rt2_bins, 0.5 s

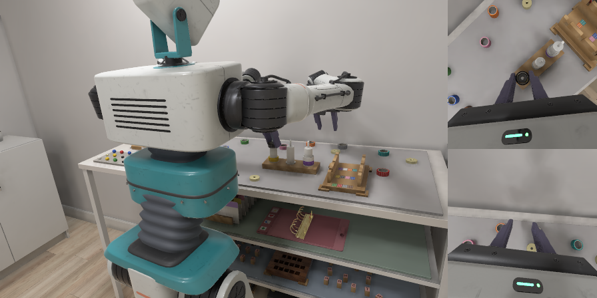R 756 -199 101, 57 0 -82, 0 -100 0, 53. L 490 -68 105, 29 -17 -94, -50 -87 0, 36. Base. Camera -515 -503 476, 79 52 -33, 52 -85 -9

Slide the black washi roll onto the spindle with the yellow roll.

0 128 128 128 128 128 128 149 128 128 97 128 128 128 187 128 128 128
